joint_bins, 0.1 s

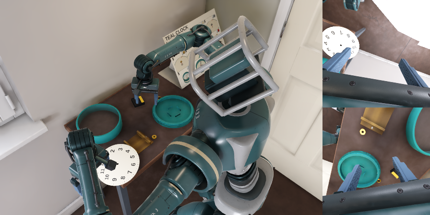R joints 100 22 -93 100 -80 90 -41, 424 -38 170, -1 0 -100, 88 48 -1, 72. L joints 37 89 -12 123 104 -112 36, 306 391 239, 0 0 -100, 0 100 0, 110. Torso joints 334. Base. Camera -155 643 1093, 40 -55 -74, -81 -58 -1

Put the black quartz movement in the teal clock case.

126 129 126 123 126 126 135 167 128 129 128 128 128 129 128 255 128 128 128 128
